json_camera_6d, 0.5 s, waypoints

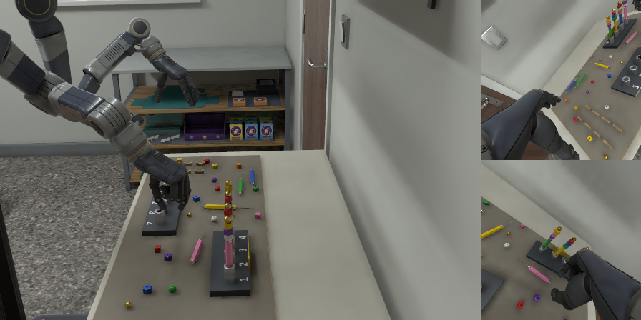R -151 100 1189, 2 92 39, 100 2 -9, 13, tips 15 27 124, 15 66 125, 6 43 74, -10 40 66, -21 39 59. L -202 -183 1654, 3 92 39, -93 -12 35, 96, tips 15 12 123, 21 -106 124, 4 -106 125, -13 -107 122, -28 -104 102. Base. Camera 1462, -3 -92 -39
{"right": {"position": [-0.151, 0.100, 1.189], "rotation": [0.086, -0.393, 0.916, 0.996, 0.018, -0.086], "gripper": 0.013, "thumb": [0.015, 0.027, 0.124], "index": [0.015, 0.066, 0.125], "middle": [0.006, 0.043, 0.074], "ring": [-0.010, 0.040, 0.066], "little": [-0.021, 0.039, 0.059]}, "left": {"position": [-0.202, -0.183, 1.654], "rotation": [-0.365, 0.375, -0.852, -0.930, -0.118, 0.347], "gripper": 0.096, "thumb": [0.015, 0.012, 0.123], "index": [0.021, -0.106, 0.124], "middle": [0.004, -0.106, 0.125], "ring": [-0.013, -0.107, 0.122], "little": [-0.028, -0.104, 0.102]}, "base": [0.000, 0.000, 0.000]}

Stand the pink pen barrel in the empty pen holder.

{"right": {"position": [-0.103, 0.185, 1.242], "rotation": [0.132, -0.396, 0.909, 0.991, 0.028, -0.132], "gripper": 0.013, "thumb": [0.015, 0.026, 0.125], "index": [0.015, 0.067, 0.125], "middle": [0.006, 0.044, 0.074], "ring": [-0.010, 0.040, 0.066], "little": [-0.021, 0.039, 0.059]}, "left": {"position": [-0.203, -0.184, 1.653], "rotation": [-0.363, 0.376, -0.853, -0.931, -0.119, 0.344], "gripper": 0.096, "thumb": [0.015, 0.012, 0.123], "index": [0.021, -0.106, 0.124], "middle": [0.004, -0.106, 0.125], "ring": [-0.013, -0.107, 0.122], "little": [-0.028, -0.104, 0.102]}, "base": [0.000, 0.000, 0.000]}
